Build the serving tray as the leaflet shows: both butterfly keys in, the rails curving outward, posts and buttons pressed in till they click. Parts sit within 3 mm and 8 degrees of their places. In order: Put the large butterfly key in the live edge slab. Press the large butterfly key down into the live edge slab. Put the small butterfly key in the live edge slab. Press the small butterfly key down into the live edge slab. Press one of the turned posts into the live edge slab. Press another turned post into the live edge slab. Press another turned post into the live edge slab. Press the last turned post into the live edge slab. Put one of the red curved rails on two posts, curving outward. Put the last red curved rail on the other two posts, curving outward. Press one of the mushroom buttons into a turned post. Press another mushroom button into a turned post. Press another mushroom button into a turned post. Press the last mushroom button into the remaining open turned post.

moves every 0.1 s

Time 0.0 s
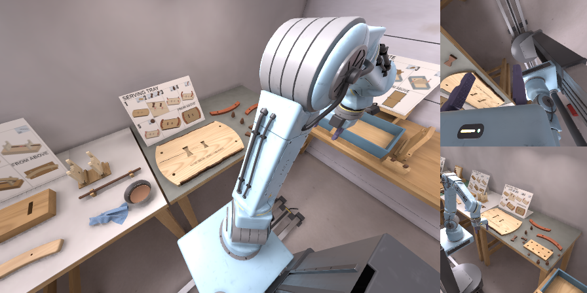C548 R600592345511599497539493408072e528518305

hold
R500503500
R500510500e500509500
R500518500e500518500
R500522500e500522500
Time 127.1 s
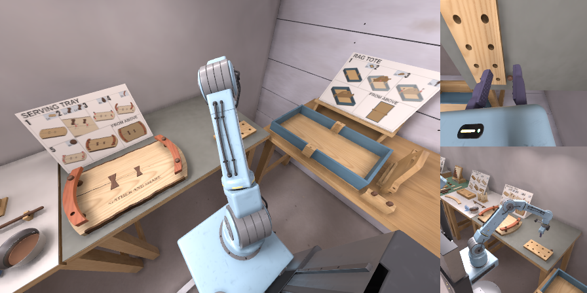C548 R503624427493600493431500572037e499547354

R519501511497533505500
R519500511497533505500e505510511
R519502512498533505500
R518502512499533506503
R519503512500532506500
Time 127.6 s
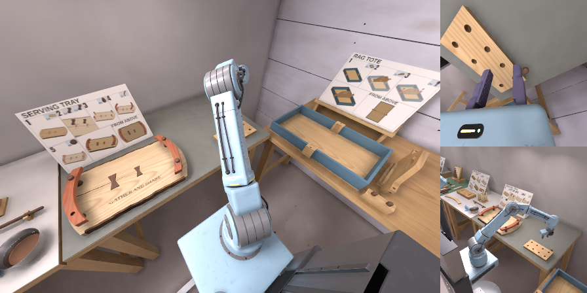C548 R512624432481598496481500598037e502552359

R520504513500533505500
R520505513501533505496
R520507513502534505500
R521509513502534505500
R520513513502532504500
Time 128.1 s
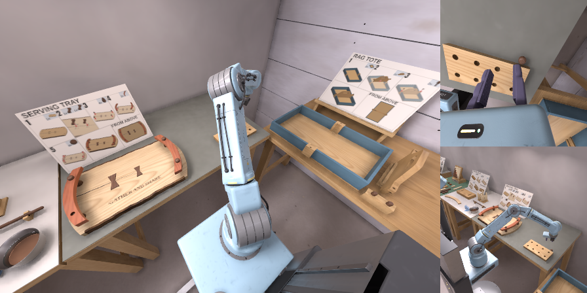C548 R524628440473595515549500587036e505555363

R520521512503531503500
R518527510503527502500
R511527507502517501500
R504523503501507500500
R501513500501502500500
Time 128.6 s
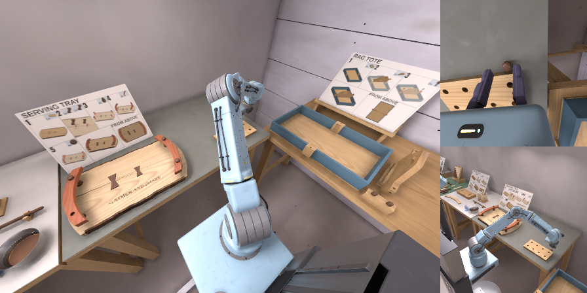C548 R532640445478593528580500561036e503562367

hold
hold
hold
R499506498500499500497
R498512497500499500495
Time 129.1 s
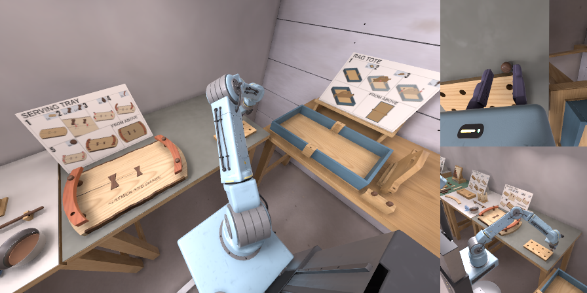C548 R532642445478593529580500560036e503562368

R498515497
R498514497500500499496
R497510497
R497506497
hold
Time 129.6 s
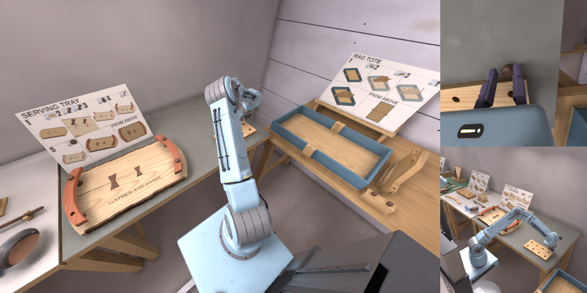C548 R531649443479593529579499561027e502564368

hold
R500500500500500500473
hold
hold
hold
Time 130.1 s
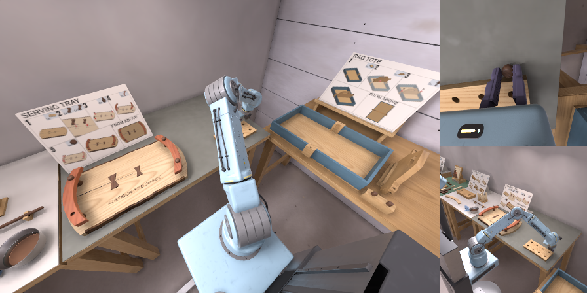C548 R530649443479593529579499561021e501564368

hold
hold
R500488500499500501500
R498476499499499501500
R492464493
R484458487500498500500
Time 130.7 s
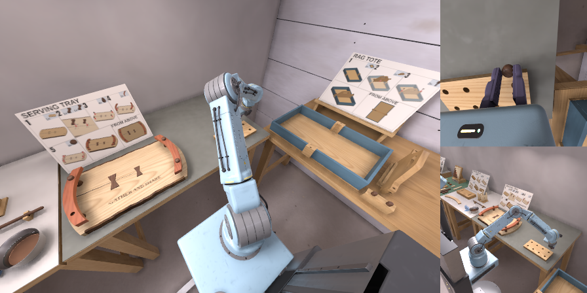C548 R530642442478593528579501561020e501559365

R475461478500497500500
R468470471500496500500
R462480466500495500500
R460488464499494500500
R459495464499493500500e480480467
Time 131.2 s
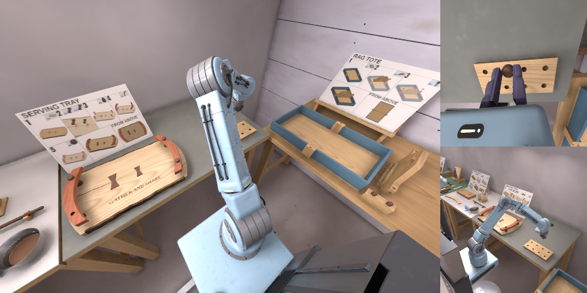C548 R511624426475593526573500568020e492542347

R458498463500492500500
R458499462500492500500
R459500462499492500500
R459500463499492500500
R459500463500491500500
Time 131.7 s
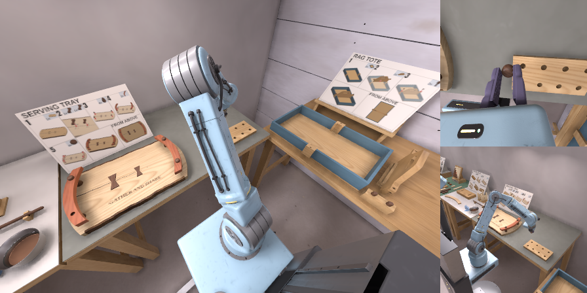C548 R488624405472593522562500578020e485533328

R459499463500490500500
R459499464500490500500
R459500463500490500500
R459500462499489500500
R459500462499488500500
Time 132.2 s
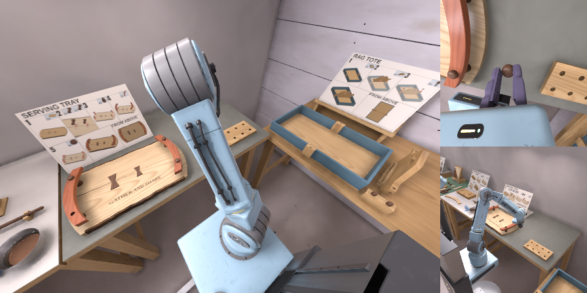C548 R468624387468593517548500588020e483527312

R459500463500488500500
R459499463500488500500
R459499462500488500500
R459500463500488500500
R459500463500488500500
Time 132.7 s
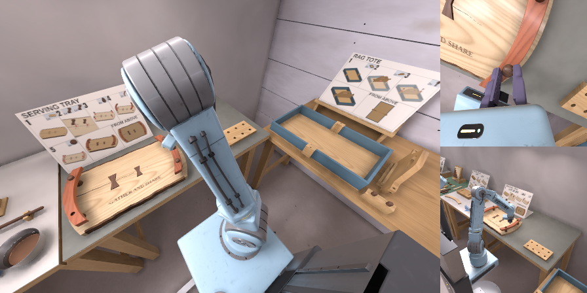C548 R443624364465593509524500597020e482524301

R459500463500488501500
R460499463500488501500
R459500462499488500500
R459500462499488500500
R459500463500489500500e485506484
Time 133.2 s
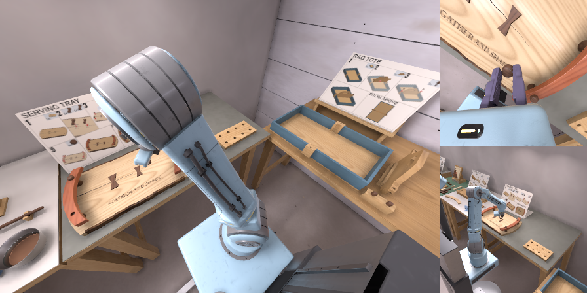C548 R422624345464593501504501600020e477525293

R459500463500489500500e483507483
R458500462500490500500
R460500464500491501500
R460500463500491501500
R460500463500491500500
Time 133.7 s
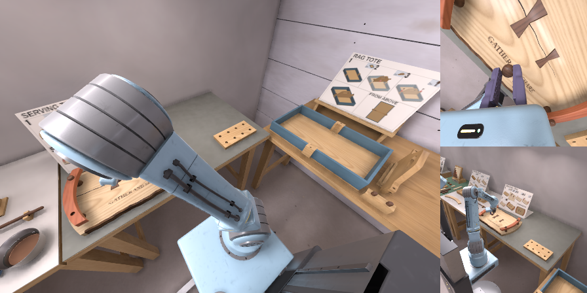C548 R400623325464593494485500599020e468530284

R460500463500492500500
R460501464500493501500
R461503464500493501500
R464505468500494500500
R473508476500496500500
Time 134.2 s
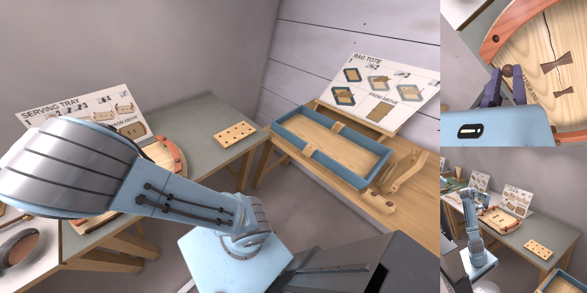C548 R376625303466593489470500595020e457537276

R483510485500497500500
R493506493
hold
hold
hold
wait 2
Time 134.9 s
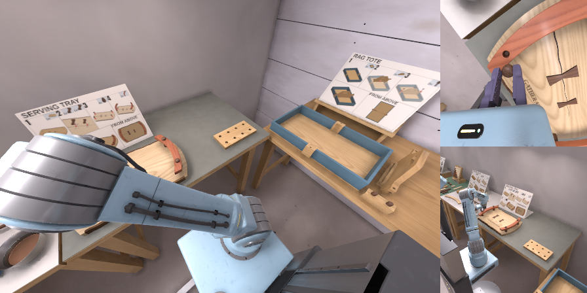C548 R372627299466593488467500595020e453540275

R495502498
R490504495
R488506494
R489506494500500501500
R493506496
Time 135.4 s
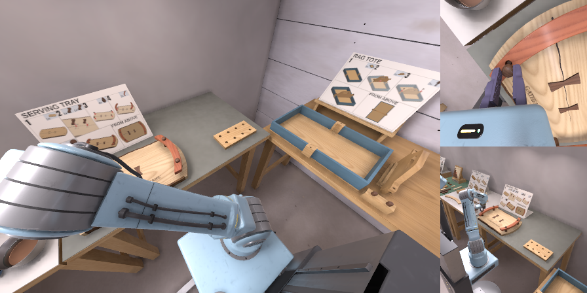C548 R367629296466593488468500595020e450543274

R497505498
R499505500
R499505501
R500506500
R500507500
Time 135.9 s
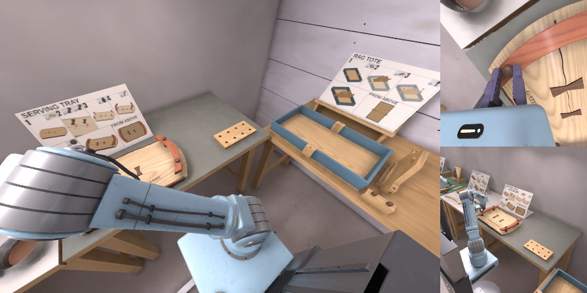C548 R366632296466593488468500595020e448545274

R500507500
R500508500
R500509500
hold
hold
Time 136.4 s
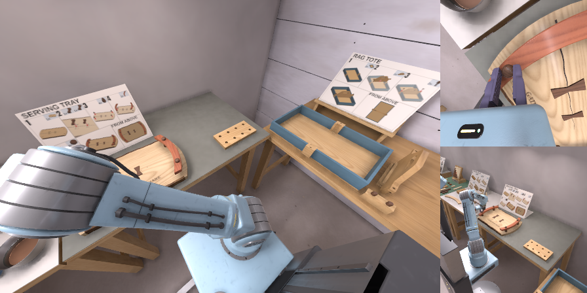C548 R366633296465593487468500595021e448545274

hold
R500504500
R500501500501500499515
R500500500501500499508
hold
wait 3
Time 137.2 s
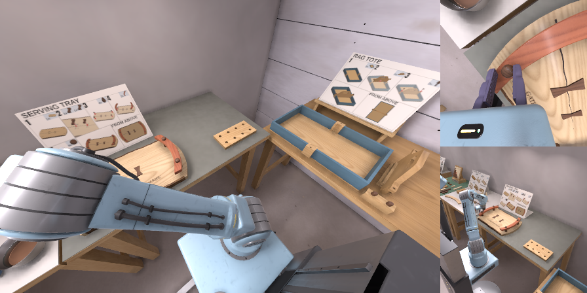C548 R366633296466593488468500595029e448545274

R500497501
R500494502
R500486502
R500477501500500500505
R503464499
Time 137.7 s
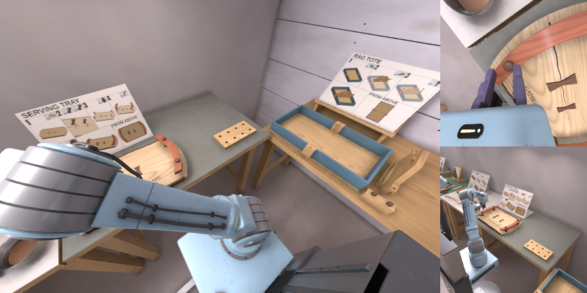C548 R366625297466593488467500595033e450543274

R508456499500500500507
R516453499
R523456498500500500509
R527460498
R528464498500500499506
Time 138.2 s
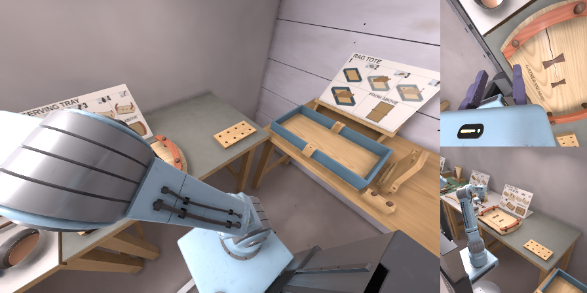C548 R378601296465593488468500595048e466532273

R523473498
R515483498
R508492499
R503497500500500500500
hold
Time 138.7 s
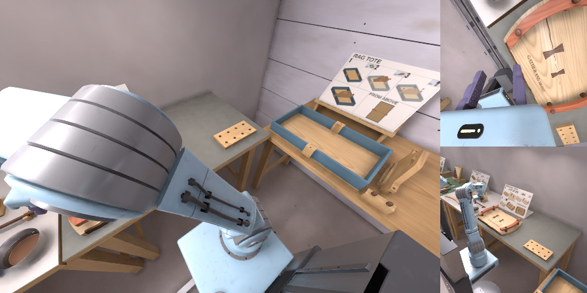C548 R383594295466593488468500595050e475527274

hold
hold
hold
hold
hold
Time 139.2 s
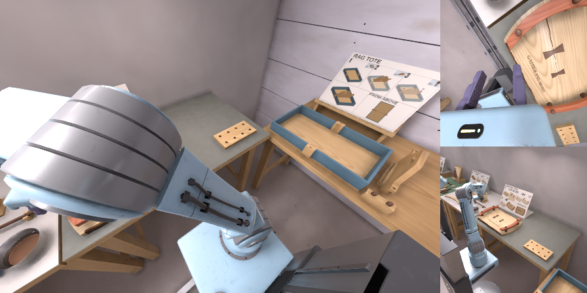C548 R383594295466593488468500595050e474527274

hold
hold
hold
hold
hold
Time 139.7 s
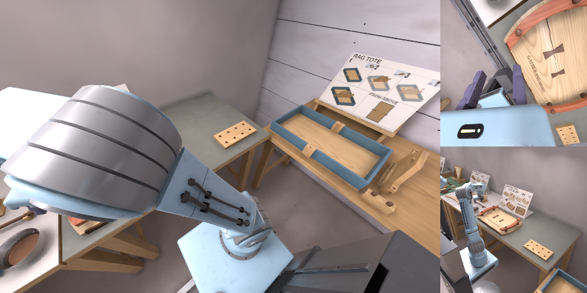C548 R383594295466593488468500595050e474527274

done
